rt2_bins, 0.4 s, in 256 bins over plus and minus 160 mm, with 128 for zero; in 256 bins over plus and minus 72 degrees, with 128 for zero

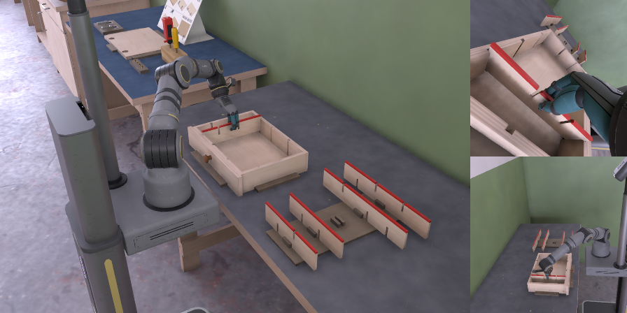R 422 299 921, 1 -1 -100, 0 -100 1, 2, tips 13 33 105, 20 47 105, 5 47 105. Base. Camera -289 -1119 1778, 38 76 -53, 88 -47 -4

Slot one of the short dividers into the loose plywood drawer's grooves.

0 129 128 119 128 128 128 255 128 123 130 129 130 128 128 131 129 128 128 128
